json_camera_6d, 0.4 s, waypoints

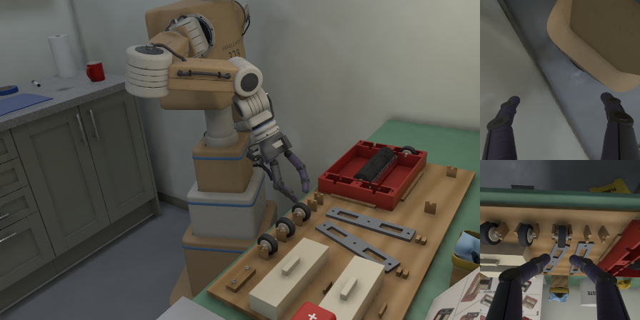R 138 74 949, 48 87 7, 61 -39 69, 30, tips 0 -24 146, 0 23 147. L 87 111 1940, 18 90 41, -88 33 -34, 126, tips 0 75 146, 0 -74 147. Base. Camera 1409, -9 -90 -43
{"right": {"position": [0.138, 0.074, 0.949], "rotation": [-0.628, 0.289, 0.722, 0.610, -0.394, 0.688], "gripper": 0.030, "thumb": [0.000, -0.024, 0.146], "index": [0.000, 0.023, 0.147]}, "left": {"position": [0.087, 0.111, 1.940], "rotation": [0.444, 0.299, -0.845, -0.879, 0.330, -0.345], "gripper": 0.126, "thumb": [0.000, 0.075, 0.146], "index": [0.000, -0.074, 0.147]}, "base": [0.000, 0.000, 0.000]}

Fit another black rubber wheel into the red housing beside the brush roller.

{"right": {"position": [0.140, 0.072, 0.951], "rotation": [-0.628, 0.290, 0.722, 0.610, -0.394, 0.688], "gripper": 0.029, "thumb": [0.000, -0.024, 0.147], "index": [0.000, 0.023, 0.147]}, "left": {"position": [0.087, 0.111, 1.940], "rotation": [0.444, 0.299, -0.845, -0.879, 0.331, -0.345], "gripper": 0.126, "thumb": [0.000, 0.075, 0.146], "index": [0.000, -0.074, 0.147]}, "base": [0.000, 0.000, 0.000]}
